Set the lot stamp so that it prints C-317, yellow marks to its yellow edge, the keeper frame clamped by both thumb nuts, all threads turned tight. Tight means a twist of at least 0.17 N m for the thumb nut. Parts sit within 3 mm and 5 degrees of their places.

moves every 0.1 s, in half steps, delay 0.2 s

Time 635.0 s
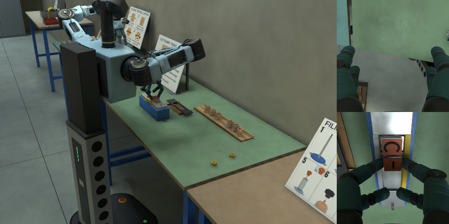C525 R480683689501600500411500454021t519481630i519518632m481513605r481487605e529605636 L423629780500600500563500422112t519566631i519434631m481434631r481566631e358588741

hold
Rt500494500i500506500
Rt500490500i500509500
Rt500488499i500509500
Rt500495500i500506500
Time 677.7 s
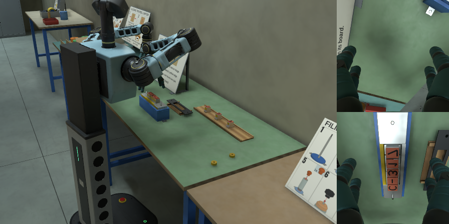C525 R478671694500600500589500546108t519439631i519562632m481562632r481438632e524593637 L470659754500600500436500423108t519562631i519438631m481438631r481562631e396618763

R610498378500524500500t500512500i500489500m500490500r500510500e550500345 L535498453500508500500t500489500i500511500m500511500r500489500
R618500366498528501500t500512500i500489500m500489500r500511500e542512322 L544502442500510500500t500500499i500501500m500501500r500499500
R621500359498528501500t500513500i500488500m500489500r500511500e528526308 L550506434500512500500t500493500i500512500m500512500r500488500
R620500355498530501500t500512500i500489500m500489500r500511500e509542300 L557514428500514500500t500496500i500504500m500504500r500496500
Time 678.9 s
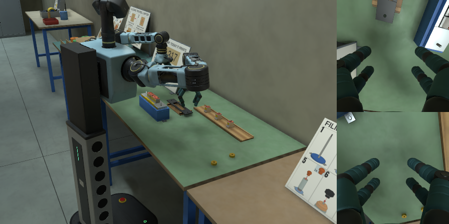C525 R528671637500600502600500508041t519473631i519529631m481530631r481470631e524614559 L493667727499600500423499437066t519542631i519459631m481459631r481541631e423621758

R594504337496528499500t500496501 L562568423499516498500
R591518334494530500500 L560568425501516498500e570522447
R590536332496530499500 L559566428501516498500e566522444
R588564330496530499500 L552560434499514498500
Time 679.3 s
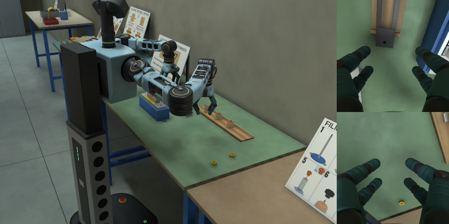C525 R543671613500600503600501493038t518473631i519527631m481527631r481473631e508630545 L503678715499600500417499444068t519542631i519458631m481458631r481542631e435625751

R584588331496528499500 L546554442499512498500
R577600342495526497500 L537546452499510496500
R566600357495524497500 L529538463499508496500
R550582389495518497500 L520528474499506498500
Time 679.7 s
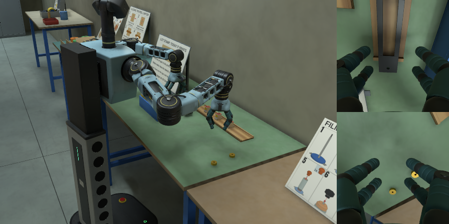C525 R558680588499600502597502477040t519472631i519528631m481528631r481472631e498636541 L512687705499600500413499451068t519542631i519458631m481458631r481542631e445629743

R536560420497514497500 L514518482499504498500
R520534451
R510516475497504497500
hold
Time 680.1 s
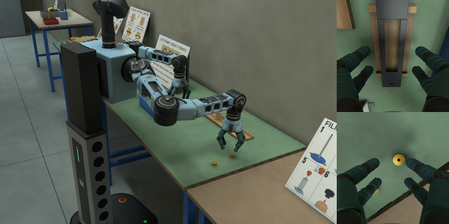C525 R567693570499600501594502467040t519472631i519528631m481528631r481472631e496636540 L516693699499600500411499454068t519542631i519458631m481458631r481542631e449632738

hold
hold
hold
hold
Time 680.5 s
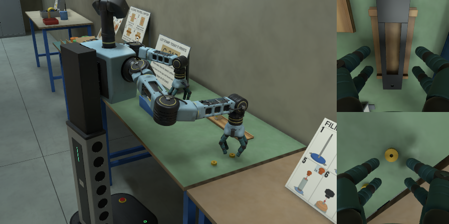C525 R568696566500600500594500465040t519472631i519528631m481528631r481472631e496635540 L516693699500600500411500454068t519542631i519458631m481458631r481542631e450632737

hold
R495498504 L495500504
hold
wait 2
L496498501
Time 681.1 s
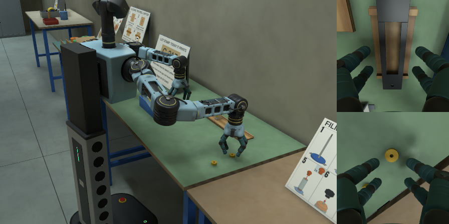C525 R568696567500600500594500465040t519472631i519528631m481528631r481472631e496635540 L516693699500600500411500454068t519542631i519458631m481458631r481542631e450632737

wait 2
R496504501 L498506501
R496512501e501506502 L498514501
R496526501e503508503 L498530501
R496536501 L498540501
R496536501 L498540501502502499500
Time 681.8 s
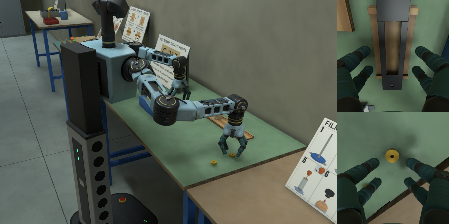C525 R568697567500600500594500465040t519472631i519528631m481528631r481472631e496636540 L516695699500600500411500454068t519542631i519458631m481458631r481542631e450632737

R496530501 L498534501
hold
L496510499
hold
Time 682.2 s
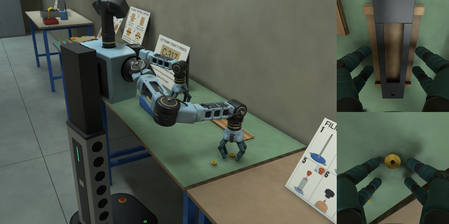C525 R568702567500600500594500465040t519472631i519528631m481528631r481472631e496636540 L516700699500600500411500455068t519542631i519458631m481458631r481542631e450635736

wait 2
L498500501
L498500499
hold
L498500499
hold
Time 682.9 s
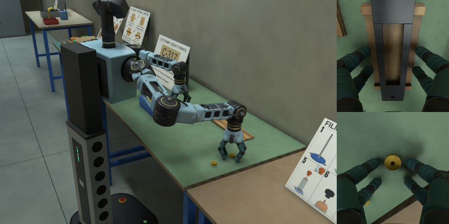C525 R568703567500600500594500465040t519472631i519528631m481528631r481472631e496636540 L516702699500600500411500455068t519542631i519458631m481458631r481542631e450636736

hold
Rt500512500i500489501m500489500r500511500 Lt500488500i500512500m500512500r500488500
Ri500488500
Rt500504499i500495499m500494499r500506499 Lt500488500i500512500m500512500r500488500
Rt500511496i500482494m500481494r500519494 Lt500496499r500494499
Rt500514495i500480492m500479492r500521492 Lt500489497i500518496m500518496r500482496
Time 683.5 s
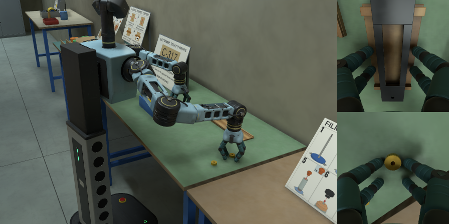C525 R568703567500600500594500465025t519480632i519521631m481521632r481479632e496636540 L516702699500600500411500455052t519534631i519465631m481465631r481535631e450636736

Rt500516494i500477490m500478490r500522490 Lt500480494i500531490m500531490r500470490
R498494501t500515494i500477490m500487493r500513493 L498490501t500478493i500534487m500534487r500467488
R498488501t500512495i500481492m500493496r500507496 L498474501t500480495i500532489m500531489r500470490
R498476501t500510497i500483494m500495498r500504498 L498446501t500482495i500529490m500529490r500472491
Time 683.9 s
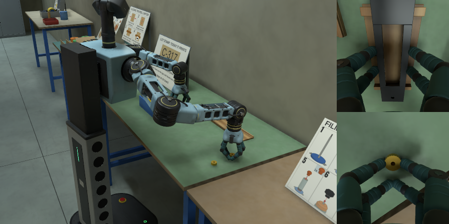C525 R568703567500600500594500465019t519483630i519518630m481506627r481494627e496636540 L516702699500600500411500455044t519530630i519469631m481469631r481530631e450636736

R496462501t500509497i500485495m500497499r500503499 L496416501t500483496i500528491m500527491r500474492
R496446499t500508497i500486495m500498499r500502499 L489390499t500484496i500526492m500526492r500475492e501448512
R496432499i500487495m500498499 L478376496t500485496m500525492e495442518
R498422499t500507498i500487496m500499500r500501500 L451382489i500525493r500476493e485444527
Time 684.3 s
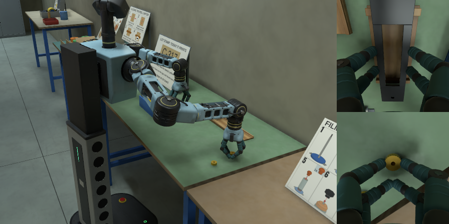C525 R568701567500600500594500465019t519483630i519518631m481506627r481494627e496636540 L516695699500600500411501455044t519529630i519469631m481470631r481530631e450633737

R498418501i500488496 L415402478t500485497m500525493
R498418501 L377432468
R496418501m500499499 L348460459499500502500
R496420501t500507498i500489496r500501499e514494505 L341486459
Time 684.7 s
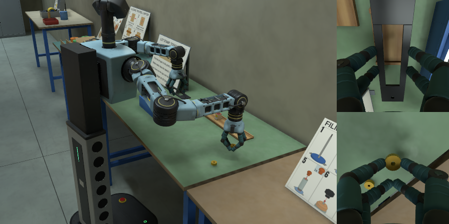C525 R568690567500600500594500465020t519483630i519518631m481507628r481493628e495636540 L511678698501600500411501455044t519529630i519469631m481470631r481530631e447625741

R496426501m500500499r500500499e514492505 L357502463
R498438501t500506498e513486503 L389514473m500524493r500477494
R498454501e508482500 L429524482t500485497i500524493
R498470501t500507498i500488496m500498500r500502500 L460526490
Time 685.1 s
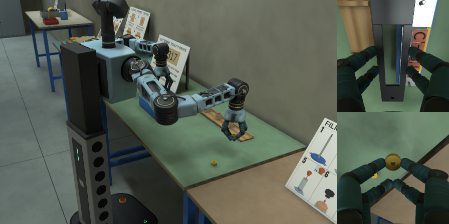C525 R568677567501600500594500465020t519482631i519518631m481507627r481493627e497635540 L489673691501600500411501455044t519530630i519469631m481470631r481530631e438625749

R498482501t500509497i500486495m500497499r500503499
Rm500496499r500504499 L489510499
Rt500510497i500485495
Rt500509497i500486495
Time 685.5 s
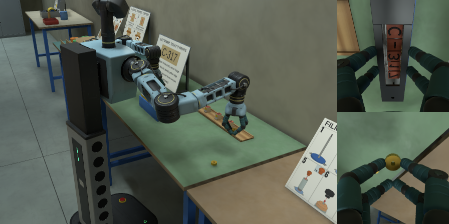C525 R568672567500600500594500465020t519482631i519518631m481507627r481493627e498633540 L480677689500600500411500455044t519530630i519469631m481470631r481530631e435626751

hold
Rt500507498i500487496m500499500r500501500
Ri500489496m500500501 L498502501
Rr500500501 L496508501
Rt500506498i500490497m500501500 L496512501
